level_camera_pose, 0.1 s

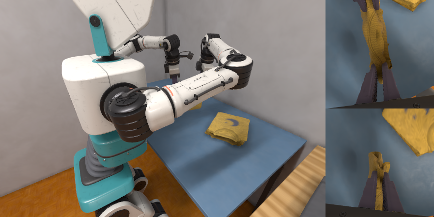R 196 324 770, -7 97 21, 1 22 -98, 12. L 61 324 767, 10 97 22, 2 22 -98, 11. Base. Camera 555, -2 50 87, 100 4 0
R549581442493597521501522402012 L515581442510597522502522402011 B500500500

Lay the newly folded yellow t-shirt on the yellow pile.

R556579439495597525494525403007 L522579441513596524494525403007
